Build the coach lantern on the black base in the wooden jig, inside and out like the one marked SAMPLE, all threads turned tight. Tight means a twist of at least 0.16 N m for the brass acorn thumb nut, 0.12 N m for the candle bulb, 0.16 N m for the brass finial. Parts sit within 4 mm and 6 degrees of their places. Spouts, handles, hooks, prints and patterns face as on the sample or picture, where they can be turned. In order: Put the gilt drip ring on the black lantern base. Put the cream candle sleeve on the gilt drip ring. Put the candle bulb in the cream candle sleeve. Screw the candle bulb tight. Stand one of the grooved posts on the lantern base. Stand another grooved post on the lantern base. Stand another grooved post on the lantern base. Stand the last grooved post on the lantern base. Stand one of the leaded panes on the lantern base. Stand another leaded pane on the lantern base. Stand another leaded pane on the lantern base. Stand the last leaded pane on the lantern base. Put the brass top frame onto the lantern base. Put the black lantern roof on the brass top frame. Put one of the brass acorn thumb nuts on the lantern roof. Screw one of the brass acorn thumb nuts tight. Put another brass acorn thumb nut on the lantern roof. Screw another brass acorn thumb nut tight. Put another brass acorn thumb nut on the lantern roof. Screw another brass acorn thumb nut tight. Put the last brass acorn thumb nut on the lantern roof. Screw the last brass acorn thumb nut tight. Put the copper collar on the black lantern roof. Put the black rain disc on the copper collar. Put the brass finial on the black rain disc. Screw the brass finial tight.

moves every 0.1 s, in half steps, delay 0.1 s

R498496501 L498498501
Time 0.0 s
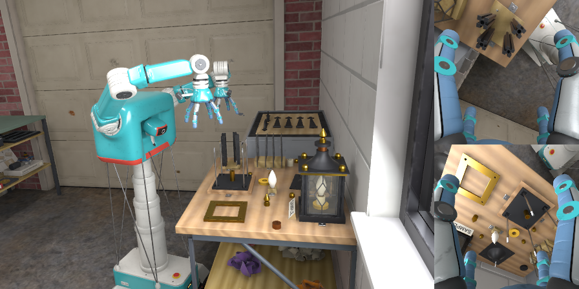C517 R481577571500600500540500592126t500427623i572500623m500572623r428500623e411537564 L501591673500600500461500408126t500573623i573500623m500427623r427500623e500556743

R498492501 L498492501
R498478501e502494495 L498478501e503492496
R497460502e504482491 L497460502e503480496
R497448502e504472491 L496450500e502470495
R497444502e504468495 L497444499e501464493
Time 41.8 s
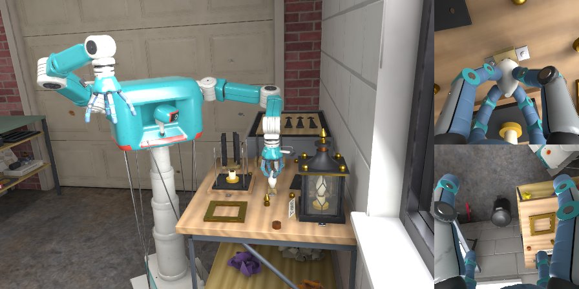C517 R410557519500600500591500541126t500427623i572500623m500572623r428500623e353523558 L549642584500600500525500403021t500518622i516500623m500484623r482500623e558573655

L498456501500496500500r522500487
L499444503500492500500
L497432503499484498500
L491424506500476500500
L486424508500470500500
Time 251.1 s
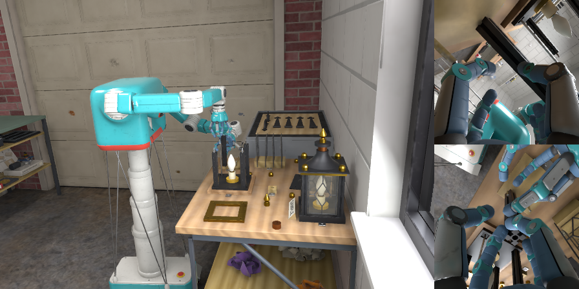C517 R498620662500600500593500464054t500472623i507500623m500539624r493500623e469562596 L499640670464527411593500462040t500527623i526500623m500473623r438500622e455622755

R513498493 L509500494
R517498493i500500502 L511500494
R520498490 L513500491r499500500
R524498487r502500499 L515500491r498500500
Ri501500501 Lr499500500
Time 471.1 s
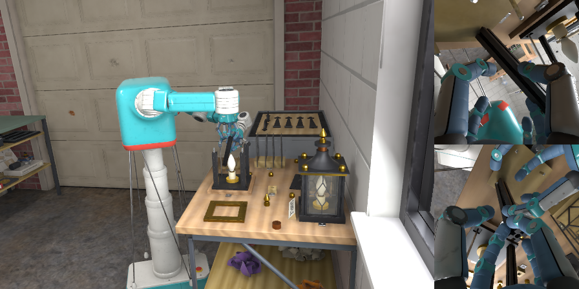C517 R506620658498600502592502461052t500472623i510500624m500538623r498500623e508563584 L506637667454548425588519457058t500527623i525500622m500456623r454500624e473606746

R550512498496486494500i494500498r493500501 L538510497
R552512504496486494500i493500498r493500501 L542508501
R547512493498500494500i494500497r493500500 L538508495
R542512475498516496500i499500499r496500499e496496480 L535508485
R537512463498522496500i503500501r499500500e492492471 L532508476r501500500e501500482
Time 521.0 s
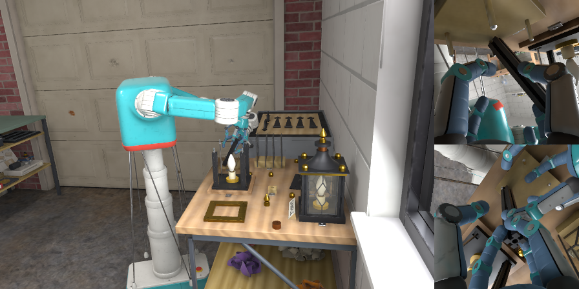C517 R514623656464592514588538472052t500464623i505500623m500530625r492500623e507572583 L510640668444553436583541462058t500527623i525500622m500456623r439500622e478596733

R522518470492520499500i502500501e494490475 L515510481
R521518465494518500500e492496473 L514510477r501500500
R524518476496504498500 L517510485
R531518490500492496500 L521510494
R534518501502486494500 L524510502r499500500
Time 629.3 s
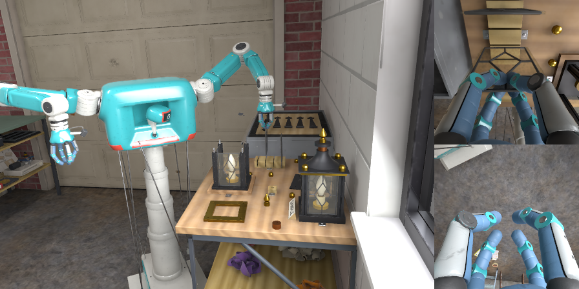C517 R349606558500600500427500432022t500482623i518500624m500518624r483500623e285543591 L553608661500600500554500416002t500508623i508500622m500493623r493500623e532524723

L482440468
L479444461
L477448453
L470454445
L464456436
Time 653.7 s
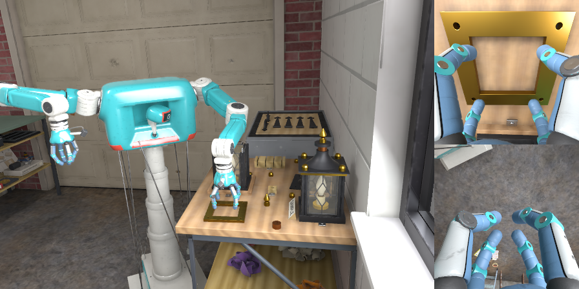C517 R349606558500600500427500432022t500482623i518500624m500518624r483500623e285543591 L498650544500600500419500442092t500553623i552500623m500447623r448500623e516583614

hold
hold
hold
L499494503
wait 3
L499510504
L499524504
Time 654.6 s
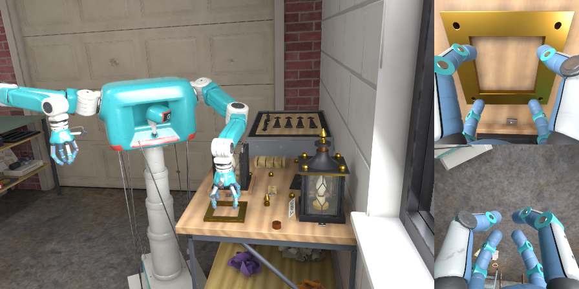C517 R349606558500600500427500432022t500482623i518500624m500518624r483500623e285543591 L498650544500600499419500442092t500553623i552500623m500447623r448500623e516583614

L499534504
L499532503
L499526503
L498516501500500500500
hold
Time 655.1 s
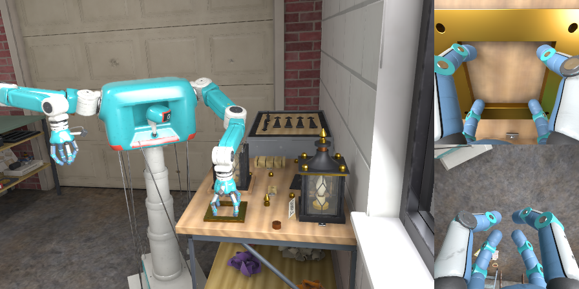C517 R349606558500600500427500432022t500482623i518500624m500518624r483500623e285543591 L498658545500600500419500442092t500553623i552500623m500447623r448500623e514587614

L498500501
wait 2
Lt500510500i508500500m500491500r491500500
Lr488500499
Lt500510500i508500500m500492500r486500498
Lt500511499i507500500m500491499r486500497
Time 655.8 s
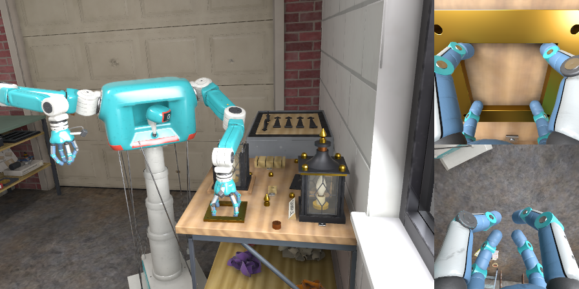C517 R349606558500600500427500432022t500482623i518500624m500518624r483500623e285543591 L498659545500600500419500442101t500558624i557500623m500443624r443500623e513587614

Lt500514497i509500499m500488498r485500496
Lt500519495i511500498m500485497r484500496
Lt500523492i515500496m500483495r483500495
Lt500527489i517500495
hold
hold
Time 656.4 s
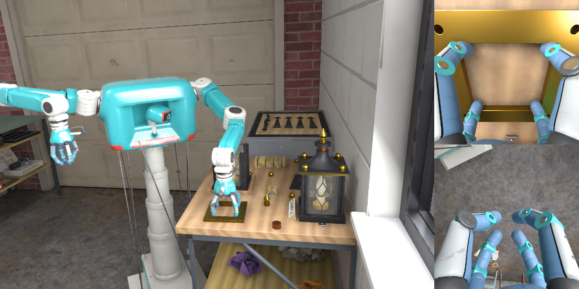C517 R349606558500600500427500432022t500482623i518500624m500518624r483500623e285543591 L498659545500600500419500442102t500558624i557500624m500443624r443500623e513587614

hold
Lt500508499i509500499m500490498r494500500
L501496502i511500498m500487497
L501480502i513500498m500484496r493500500
L501458502t500509499i516500496m500483495r491500499
L498426501t500511498i517500495r487500497
L498404501t500513497r484500496
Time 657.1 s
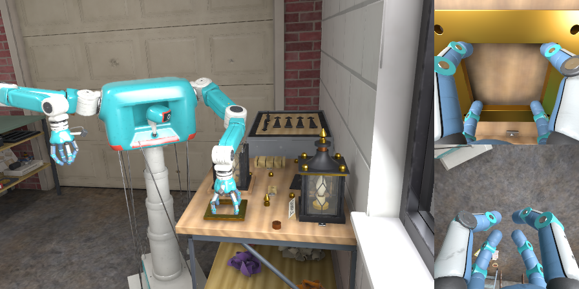C517 R349606558500600500427500432022t500482623i518500624m500518624r483500623e285543591 L498655545500600500419500442101t500557624i557500624m500443624r443500624e515585614

L499400503500502500500
L500406506
L501416510
L501422515
L501428521500502500500
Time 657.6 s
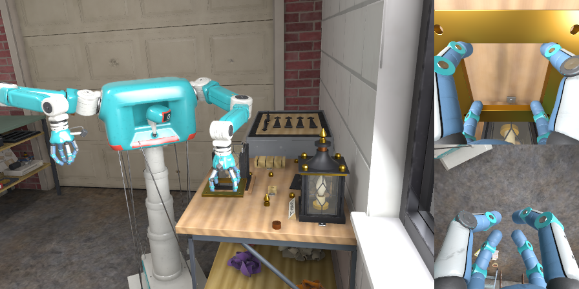C517 R349606558500600500427500432022t500482623i518500624m500518624r483500623e285543591 L498632546500600500418500443102t500557624i557500624m500443624r443500624e521573615

L502430525
L503436531
L504440535
L506446540
L506450547500502500500
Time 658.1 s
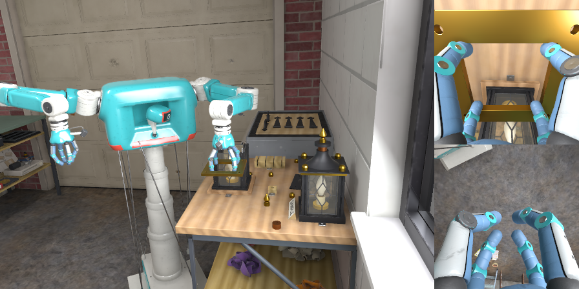C517 R349606558500600500427500432022t500482623i518500624m500518624r483500623e285543591 L499615553500600500418500443102t500557624i557500624m500443624r443500624e529565620

L506456553
L508462557
L508466563
L508472569500502500500t500510499i510500499m500490499r491500499
L509476579t500509498i510500498m500488497r489500497
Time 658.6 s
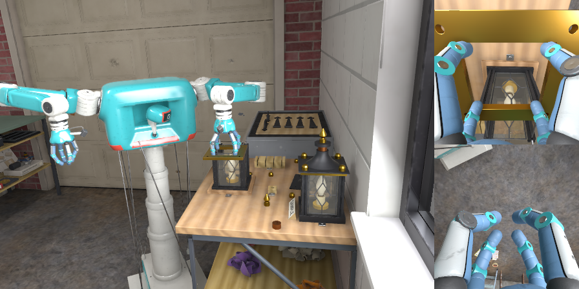C517 R349606558500600500427500432022t500482623i518500624m500518624r483500623e285543591 L501605567500600499417500444106t500562623i560500624m500442624r440500624e538560629

L513482589t500499501i498500501m500499500r501500500
L514486597t500497501i496500501m500503501r503500501
L512490600503502501500t500496501m500504501r504500501
L512496591i497500501m500504501
L511504579
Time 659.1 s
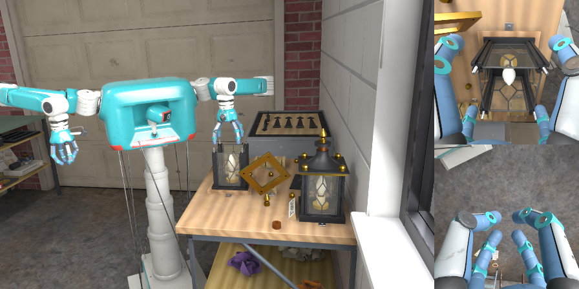C517 R349606558500600500427500432022t500482623i518500624m500518624r483500623e285543591 L505601590500600499416500445120t500566623i566500623m500433622r434500623e550557647

L508512563t500499500
L506518547500502500500
L504522528
L501524515
L500514506
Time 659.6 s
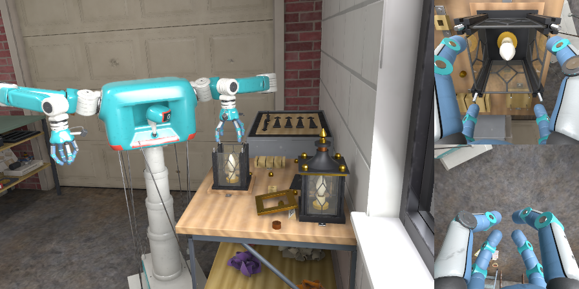C517 R349606558500600500427500432022t500482623i518500624m500518624r483500623e285543591 L507605606500600499416500446116t500564623i565500623m500435623r435500623e555557660

hold
hold
hold
hold
hold
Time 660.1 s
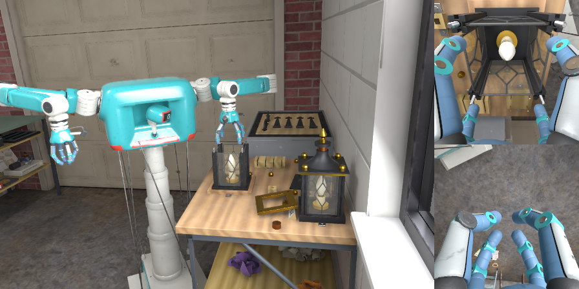C517 R349606558500600500427500432022t500482623i518500624m500518624r483500623e285543591 L507607606500600500416500446116t500564623i565500623m500435623r435500623e555558661

hold
hold
hold
hold
hold
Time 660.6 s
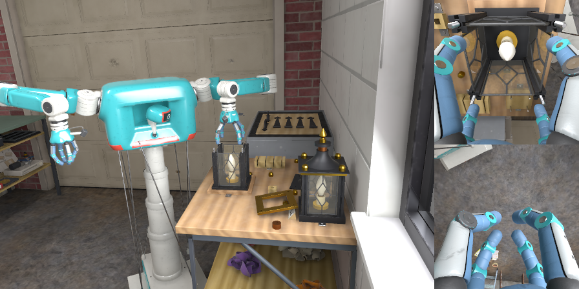C517 R349606558500600500427500432022t500482623i518500624m500518624r483500623e285543591 L507607606500600500416500446116t500564623i565500623m500435623r435500623e555558661

L499502498500498500500
L499506496
L499510498
L500510500
hold
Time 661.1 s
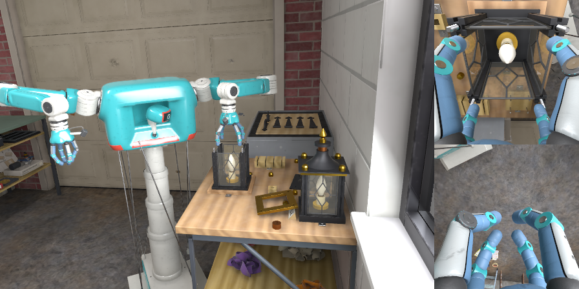C517 R349606558500600500427500432022t500482623i518500624m500518624r483500623e285543591 L507609605500600500416500446116t500564623i565500623m500435623r435500623e555559660

hold
hold
L501506502
L501514502
L499516503
L498512501
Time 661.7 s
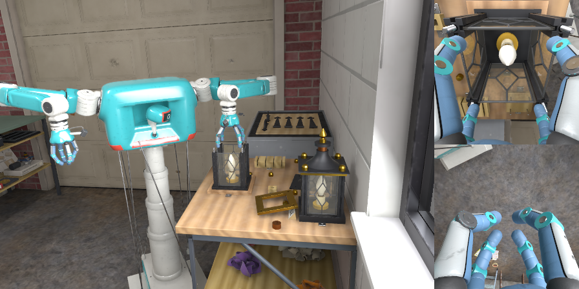C517 R349606558500600500427500432022t500482623i518500624m500518624r483500623e285543591 L507611606500600500416500446116t500564623i565500623m500435623r435500623e555560661

hold
hold
hold
Lt500492500i492500500m500509500r509500500
Lt500489500i488500500m500513500r513500500
Lt500490500i489500500m500513500r513500500
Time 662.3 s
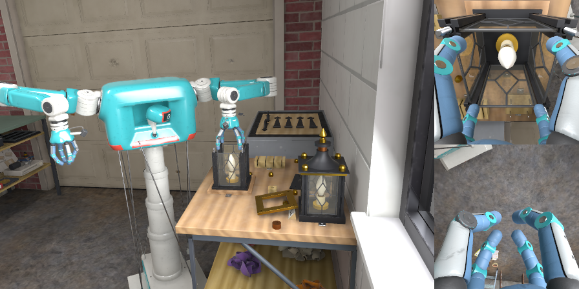C517 R349606558500600500427500432022t500482623i518500624m500518624r483500623e285543591 L507613605500600500416500446113t500563623i564500623m500437623r436500623e555561660

Lt500493500i489500500m500513500r513500500
Lt500496500i488500500m500513500r513500500
Lt500496500i488500500m500512500r513500500
Lt500494500i488500500m500511500r512500500
Lt500492500i494500500m500505500r505500500
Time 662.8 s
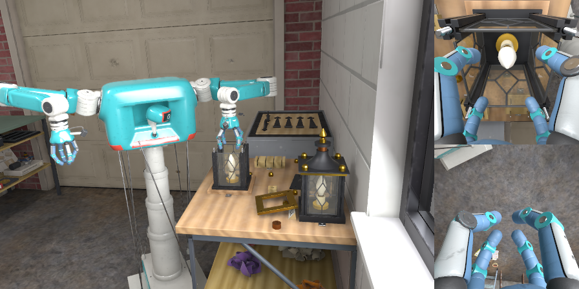C517 R349606558500600500427500432022t500482623i518500624m500518624r483500623e285543591 L507613605500600500416500446081t500551623i545500623m500457623r457500623e555561660

Lt500491500i495500500m500505500r504500500
Lt500489500i496500500
Lt500497500i492500499m500507499r507500499
Lt500487497i477500493m500521494r522500494
Lt500496499i495500499m500504499r504500499
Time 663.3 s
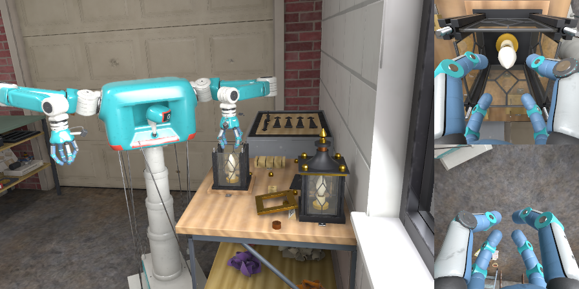C517 R349606558500600500427500432022t500482623i518500624m500518624r483500623e285543591 L507613605500600500416500446060t500538623i536500623m500465623r464500623e555561660

Lt500499500i505500501m500495501r495500501
hold
Lt500502501
hold
hold
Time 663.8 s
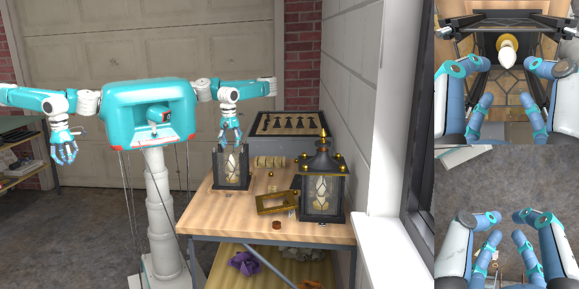C517 R349606558500600500427500432022t500482623i518500624m500518624r483500623e285543591 L507613605500600500416500446057t500536623i535500623m500466623r465500623e555561660

L501488502
L501474502
L501460502
L504450501
L515450499500502500500
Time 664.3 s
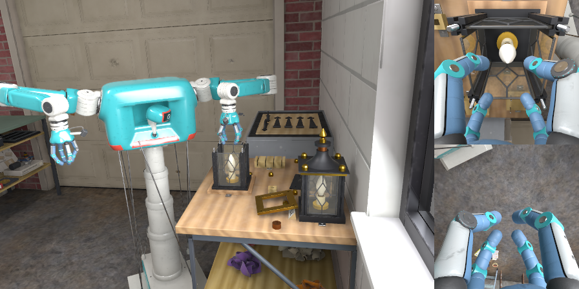C517 R349606558500600500427500432022t500482623i518500624m500518624r483500623e285543591 L507607606500600500416500446057t500536623i535500623m500465623r465500623e555559661

L530460500
L547480500500504500500
L565500498
L582516496500504500500
L594526496500504500500
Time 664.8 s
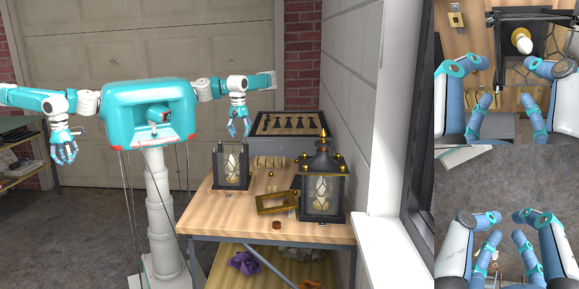C517 R349606558500600500427500432022t500482623i518500624m500518624r483500623e285543591 L519602605500600500415500448057t500536623i535500623m500465623r465500623e556555666

L603530497500504500500
L605530496502504499500
L605530496499504498500
L605532496499504498500
L605532496500504500500
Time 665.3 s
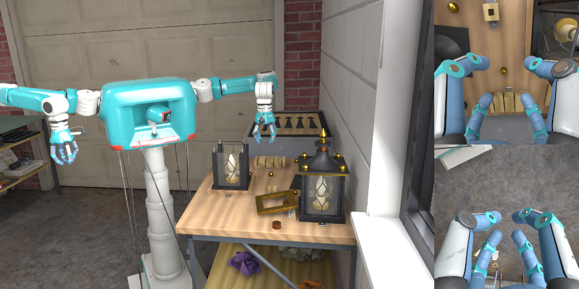C517 R349606558500600500427500432022t500482623i518500624m500518624r483500623e285543591 L547610603500600500413500451057t500536623i535500623m500465623r465500623e557557675

L602532495500504500500
L600532494499504498500
L598534495499506498500
L592538497
L582540498500504500500
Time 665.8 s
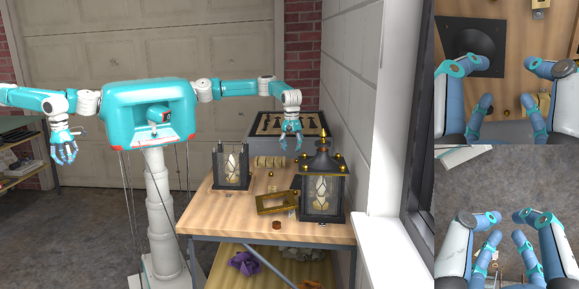C517 R349606558500600500427500432022t500482623i518500624m500518624r483500623e285543591 L574620601500600500411500455057t500536623i535500623m500465623r465500623e557562673

L571542498500504500500
L561542497499504498500
L548544498499504498500
L536546500499504498500
L523546500500504500500
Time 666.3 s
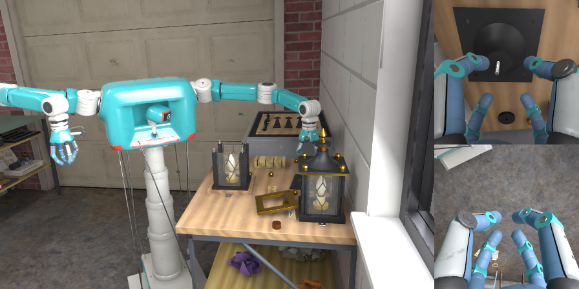C517 R349606558500600500427500432022t500482623i518500624m500518624r483500623e285543591 L591632600499600500409500458057t500536623i535500623m500465623r465500623e556569664

L513540500
L506526500499502498500
hold
L499500503
hold
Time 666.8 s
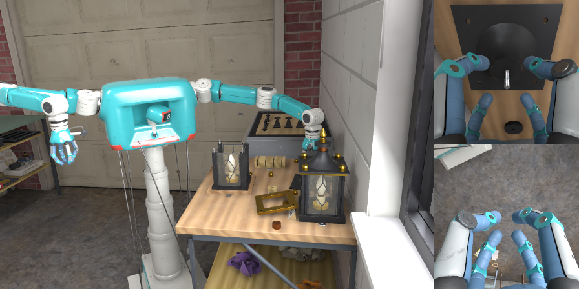C517 R349606558500600500427500432022t500482623i518500624m500518624r483500623e285543591 L594640600500600500409500460057t500536623i535500623m500465623r465500623e554574660

hold
L498510501
L498524501
L498534501
L500532500
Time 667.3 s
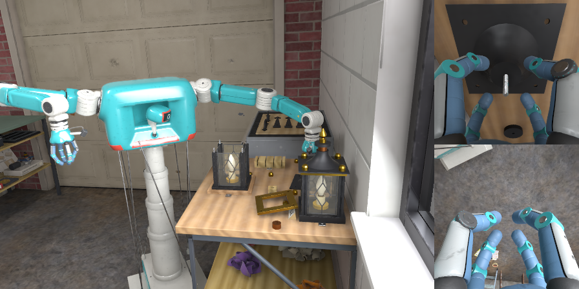C517 R349606558500600500427500432022t500482623i518500624m500518624r483500623e285543591 L594644600500600500409500460057t500536623i535500623m500465623r465500623e554575660

L501526502500498500500
L499518503
hold
L500500500
hold
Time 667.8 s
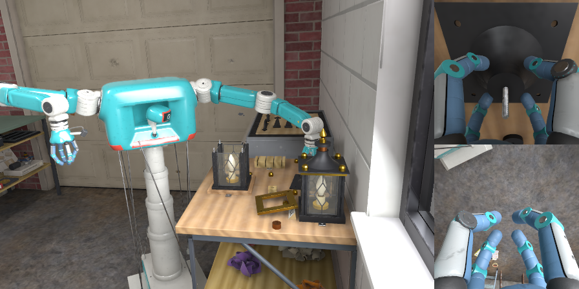C517 R349606558500600500427500432022t500482623i518500624m500518624r483500623e285543591 L594650601500600500409500459057t500536623i535500623m500465623r465500623e553579658

hold
Lt500496500i496500500m500503500r504500500
Lt500495500i495500500m500504500
Lt500495500m500504500r504500500
Lt500495500i495500500m500504500r504500500
Lt500495500i495500500m500504500r504500500
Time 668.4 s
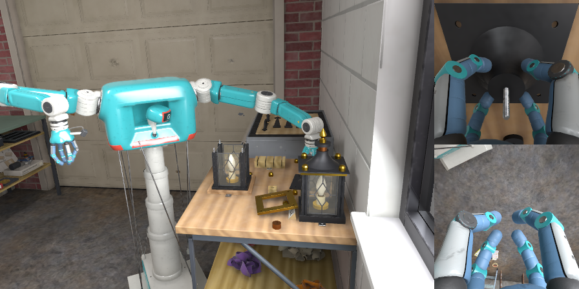C517 R349606558500600500427500432022t500482623i518500624m500518624r483500623e285543591 L594650600500600500409500459050t500531623i532500623m500468623r468500623e553579658

Lt500495500i495500500m500504500r504500500
Lt500495500i495500500m500504500r504500500
Lt500495500i495500500m500504500r504500500
Lt500501500i495500500m500504500r504500500
Lt500494498i492500497m500507498r507500498
Lt500483492i477500488m500523489r523500489
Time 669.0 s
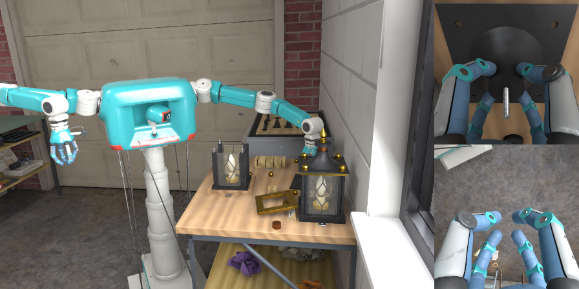C517 R349606558500600500427500432022t500482623i518500624m500518624r483500623e285543591 L594649600500600500409500459039t500526623i525500624m500473623r473500623e553579658

Lt500473485i464500477m500536478r536500478
L499494503t500471482i462500473m500538474r538500474
L499478503t500472483
L498458501m500537475r537500475
L496436499
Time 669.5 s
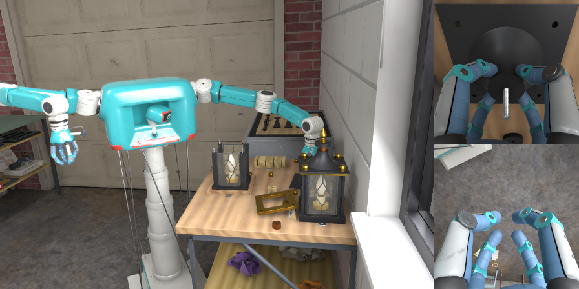C517 R349606558500600500427500432022t500482623i518500624m500518624r483500623e285543591 L594648600500600500409500459035t500523622i524500622m500475622r475500622e553578659

L492422501500498500500
L486418503500496500500
R499498503 L480422503
L475426502500498500500
L473430501500496500500
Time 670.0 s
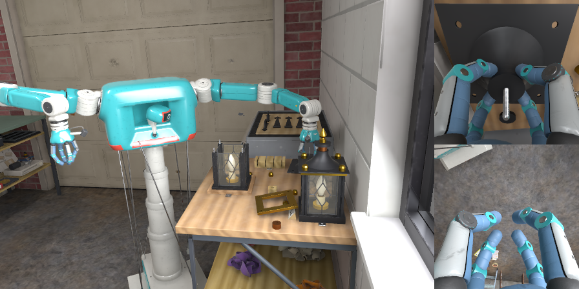C517 R349606558500600500427500432022t500482623i518500624m500518624r483500623e285543591 L590629600500600500410500457035t500523622i524500622m500475622r475500622e555569664

L467436503
L461440503
L457444505500498500500
L453446504500496500500
L446448504
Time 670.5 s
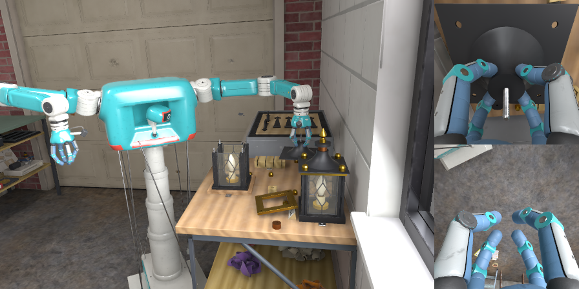C517 R349606558500600500427500432022t500482623i518500624m500518624r483500623e285543591 L581614601500600500411501455035t500523622i524500622m500475622r475500622e557561670

L442452504498498501500
L436458504500498500500
L430460506500496500500e499478515
L422462507e498476513
L413462506
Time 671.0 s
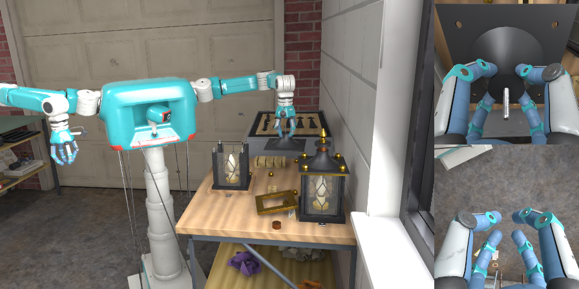C517 R349606558500600500427500432022t500482623i518500624m500518624r483500623e285543591 L564603602501600500412501452035t500523622i524500622m500475622r475500622e557555674

L407462506501498502500
L400460506501496502500
L398460507
L398462507500498500500
L403466507500496500500
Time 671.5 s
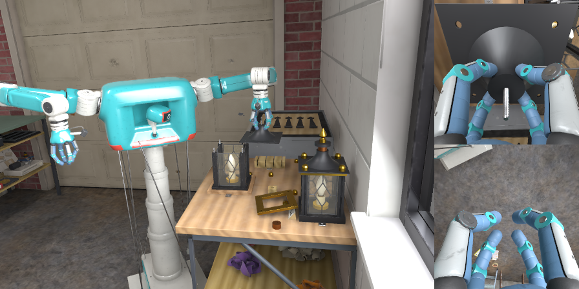C517 R349606558500600500427500432022t500482623i518500624m500518624r483500623e285543591 L538594604500600500413500451035t500523622i524500622m500475622r475500622e556551674

L405472507
L415480505498498501500
L425490506498498501500
L438498505500496500500
L449508506e494502472
